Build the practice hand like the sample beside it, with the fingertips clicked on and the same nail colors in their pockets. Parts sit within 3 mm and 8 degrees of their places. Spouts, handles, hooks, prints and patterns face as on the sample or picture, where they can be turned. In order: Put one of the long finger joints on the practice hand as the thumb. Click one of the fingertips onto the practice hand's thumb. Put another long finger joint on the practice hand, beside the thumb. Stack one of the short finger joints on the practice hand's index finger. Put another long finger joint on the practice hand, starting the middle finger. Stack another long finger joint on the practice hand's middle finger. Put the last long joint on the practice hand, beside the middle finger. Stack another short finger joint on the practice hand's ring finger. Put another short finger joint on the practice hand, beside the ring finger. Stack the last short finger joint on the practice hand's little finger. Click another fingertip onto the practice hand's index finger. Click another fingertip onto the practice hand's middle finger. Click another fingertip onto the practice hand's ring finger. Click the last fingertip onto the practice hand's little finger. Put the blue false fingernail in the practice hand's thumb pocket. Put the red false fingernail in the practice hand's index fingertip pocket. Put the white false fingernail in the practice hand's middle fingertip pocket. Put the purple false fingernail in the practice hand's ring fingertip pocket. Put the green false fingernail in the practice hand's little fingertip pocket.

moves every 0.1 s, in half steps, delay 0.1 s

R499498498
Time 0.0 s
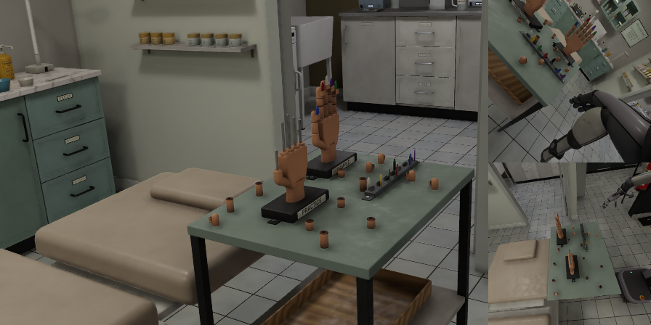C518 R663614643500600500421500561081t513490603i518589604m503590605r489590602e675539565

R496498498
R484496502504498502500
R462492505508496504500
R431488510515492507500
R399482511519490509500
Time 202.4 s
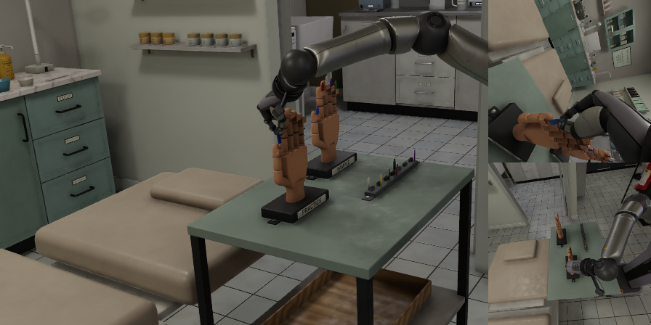C518 R510596596519593532429491569000t513533604i515543605m505538553r492536547e592548586

hold
R503498500
R504498499
hold
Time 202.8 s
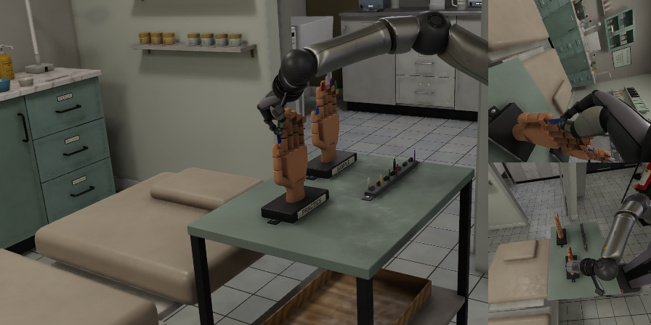C518 R510596596519593532429491569000t514533604i515543605m505538553r492536547e592548586

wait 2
R502500499
R502504499504502502500
R502508499506502505500
R502512499509504509500
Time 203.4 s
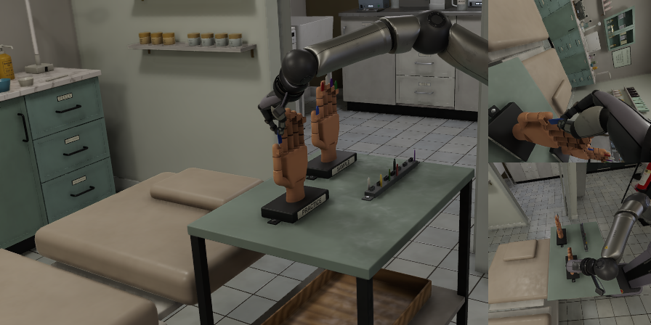C518 R511596596519593532429490570000t514533604i515543605m505538553r492536547e592547586

R502512499509504509500
R502514499
R502514499
R500514500501500502500
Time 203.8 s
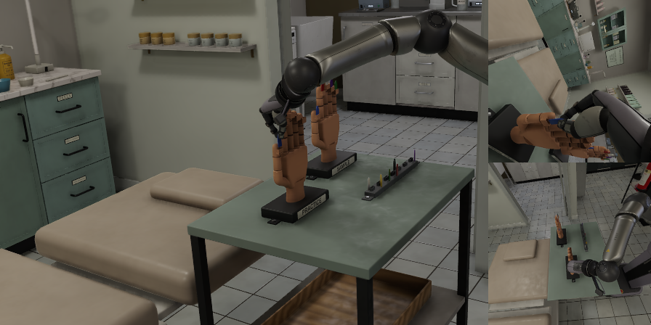C518 R511598596516592536431484571000t514533604i515543605m505538553r492536547e592547586

R500512500
R500512497
R500514497
R500516497
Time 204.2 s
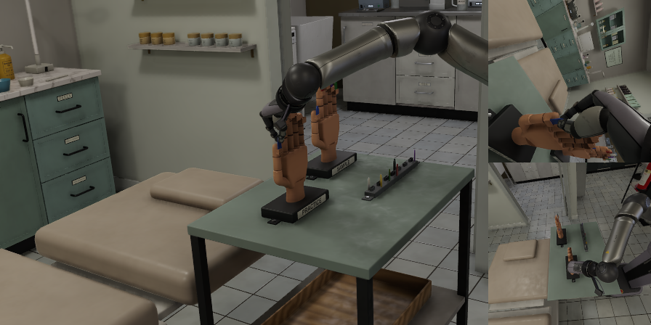C518 R511601596515592537431483571000t514533604i515543605m505538553r492536547e592548586

R502516499
R502518499
R500500500
hold
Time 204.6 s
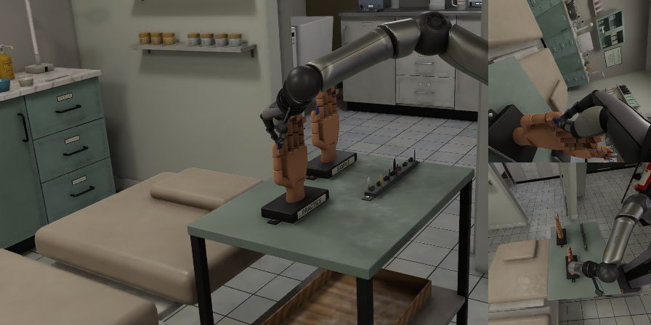C518 R511602596514592537431482570000t514534604i515544605m505538553r492536547e592548586

hold
hold
hold
hold
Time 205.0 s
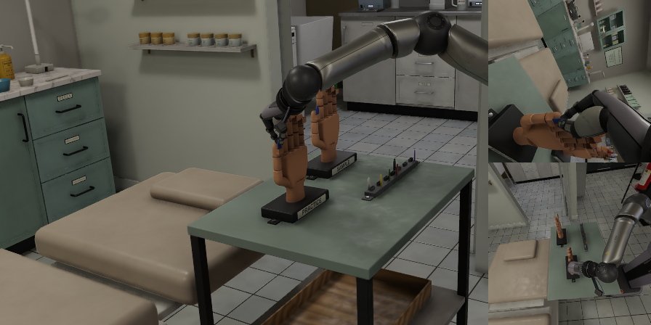C518 R511601596515592537431483570000t514534604i515544606m505538553r492536547e592548586

R502498499t502506498i500493497
Rt501501500i500498500
Rt500499500i500501500
R500494500t500498500i500502500
R500476500t500497500i500503500
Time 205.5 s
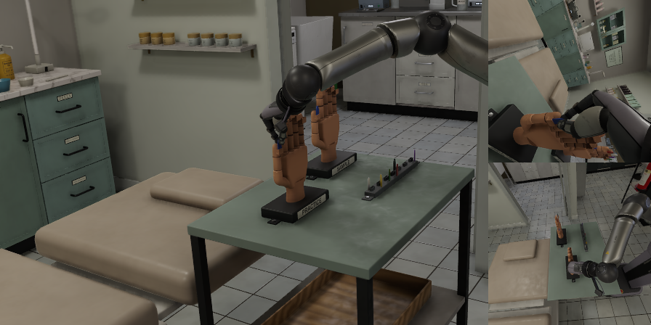C518 R511601596515592537431483570000t513532605i515544606m505538553r492536547e592548586

R500454497t500495500i499511501m500500501r500500501
R502420496t500493500i499512499m500499504r500499504
R508398497498500501500t499495500i498509499m500500505e520470493
R529406496t500498500i499503498m500500505r500499504e533462508
